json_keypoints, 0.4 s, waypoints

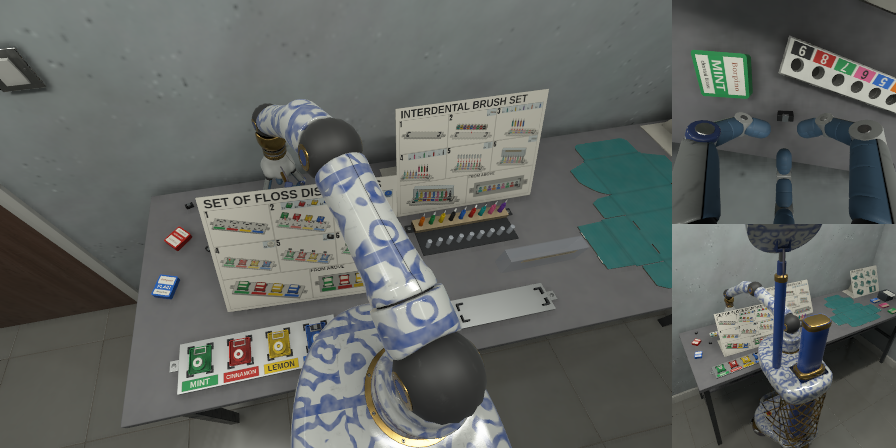R 648 185 41, 0 0 -100, 27 96 0, 33, tips 0 -25 133, 21 12 133, -21 12 132. Base. Head -10 57. Camera 10 139 798, 54 -10 -83, -17 -98 0
{"arm": {"points": [647.2, 184.7, 161.2, 640.3, 159.0, 41.2, 654.8, 210.2, 41.2], "thumb": [0.0, -24.7, 132.5], "index": [21.3, 12.1, 132.7], "middle": [-21.3, 12.3, 132.5]}, "base": [0.0, 0.0, 0.000], "head": [-0.174, 0.988]}

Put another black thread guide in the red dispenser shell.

{"arm": {"points": [649.2, 186.6, 132.1, 642.0, 161.2, 12.1, 657.2, 211.7, 12.1], "thumb": [0.0, -25.1, 132.5], "index": [21.5, 12.6, 132.5], "middle": [-21.2, 11.7, 132.4]}, "base": [0.1, 0.1, 0.000]}
